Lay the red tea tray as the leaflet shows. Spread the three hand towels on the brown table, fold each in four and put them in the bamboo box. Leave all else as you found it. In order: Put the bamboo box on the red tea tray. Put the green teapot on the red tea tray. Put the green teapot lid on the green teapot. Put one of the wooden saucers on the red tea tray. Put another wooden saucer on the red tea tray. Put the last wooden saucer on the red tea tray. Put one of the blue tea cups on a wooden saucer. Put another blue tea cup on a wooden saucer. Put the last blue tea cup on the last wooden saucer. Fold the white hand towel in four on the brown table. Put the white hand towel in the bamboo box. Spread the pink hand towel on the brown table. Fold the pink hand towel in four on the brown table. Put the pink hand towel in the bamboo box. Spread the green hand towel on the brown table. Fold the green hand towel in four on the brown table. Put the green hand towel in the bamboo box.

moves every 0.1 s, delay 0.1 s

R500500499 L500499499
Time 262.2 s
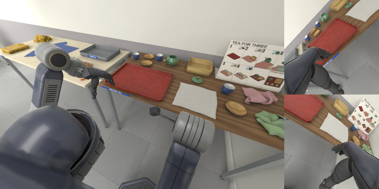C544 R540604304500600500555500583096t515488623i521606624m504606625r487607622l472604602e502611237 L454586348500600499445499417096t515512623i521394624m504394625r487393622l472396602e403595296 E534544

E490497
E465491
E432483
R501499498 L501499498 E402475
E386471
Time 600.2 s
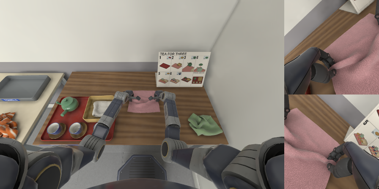C554 R531686370494600499487500599001t516542622i524559624m505558623r490543556l478542551e535626268 L478686370506600500489500401002t516459623i523442624m505442624r490457556l478458551e446628270 E500554

R500481498 L500481498i498512496
R501479499 L500479499
R501479499m500490496 L499480499
R500480500 L499480500t503477489
R500480500i498488496 L500479500t503476489
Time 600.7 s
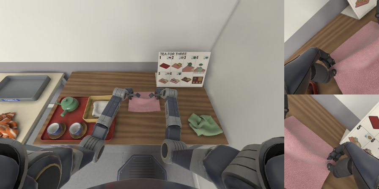C554 R531677370494600499487500599001t516542622i524559624m506558623r490543556l478542551e534626267 L478677370506600499489499401002t516459623i524442625m505442624r490457556l478458551e446628270 E500554

R501479500 L500479499
R501479500 L499479499
R500480500t502522490 L499480500m500512495
R500480500 L500480500
R501479500499500500500 L500479500
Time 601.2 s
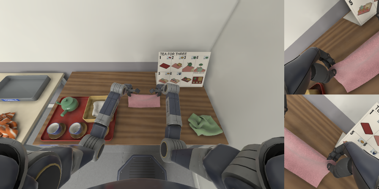C554 R531666370494600499487500599001t516542622i524558625m506557624r490543556l478542551e534626268 L478666370506600499489500401002t516459623i524442625m506442624r490457556l478458551e446627271 E500554

R501479500m499489495 L500479500i498512495
R501480500i498488495 L500480499
R501483500 L500483499
R501486500t503523489 L499486499
R500489500 L499489500m499512494
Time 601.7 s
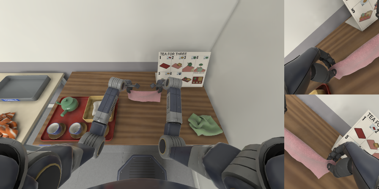C554 R531655371494600498487501599001t516542623i524558625m505557624r490543556l478542551e532624271 L478656370506600499489499401002t516459623i524442625m506442625r490457556l478458551e446626274 E500554

R500493499 L500492500
R500496499 L500496499
hold
hold
hold
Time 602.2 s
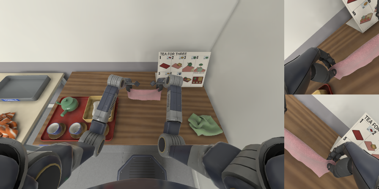C554 R531652371494600498487501599001t516542623i524558625m505557624r490543556l478542551e531623272 L477652370506600499489499401001t516459623i524442625m506442625r490457556l478458551e446626275 E500554

hold
R501500499
Re496499501
hold
hold
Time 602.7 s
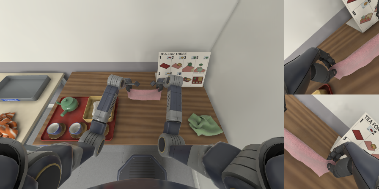C554 R531652371494600498487501599000t516542622i524558625m505557624r490543556l478542551e531623272 L477653370506600499489499401001t516459623i524442625m506442625r490457556l478458551e446626275 E500554

hold
hold
L500499499
hold
hold
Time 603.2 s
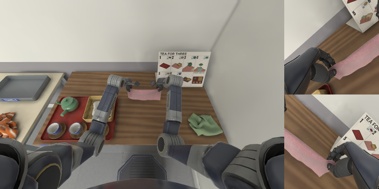C554 R531652371494600498487501599000t516542622i524558625m505557624r490543556l478542551e531623273 L477652370506600499489499401001t516459623i524442625m506442625r490457556l478458551e446626275 E500554

hold
hold
hold
hold
hold
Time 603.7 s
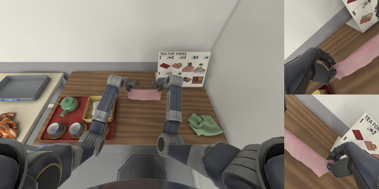C554 R531652371494600498487501599000t516542623i524558625m505557624r490543556l478542551e531623273 L477652370506600499489499401001t516459623i524442625m506442625r490457556l478458551e446626275 E500554

hold
hold
hold
R501501496501500500500 L500501497
R501504494 L500503494
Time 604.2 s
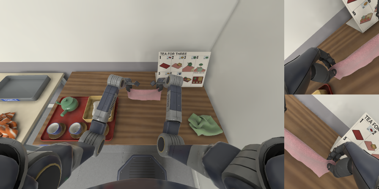C554 R531652371494600498487501599000t516542622i524558625m505557624r490543556l478542551e531623273 L477652370506600499489499401001t516459623i524442625m506442625r490457556l478458551e446626275 E500554

R500506491502500500500 L500505491502500500500
R500507489503500500500 L500506489
R501508487 L500507487502500500500
R501508486502500500500 L500508486503500499500
R500508485503500501500 L500508485503500499500
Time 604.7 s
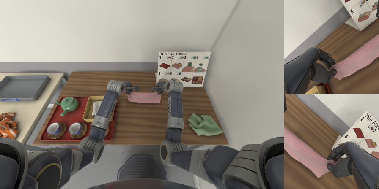C554 R531656366494600502487497599000t516542622i524558625m505557624r490543556l478542551e533626266 L477656365506600502489502401001t516459623i524442625m506442625r490457556l478458551e446628269 E500554

R500507484503500501500 L500507484503500500500
R501506484502500500500 L500506484
R501506484502500500500 L500505484502500500500
R500506484503500501500 L500506484503500500500
R500507484503500501500 L500507484503500500500
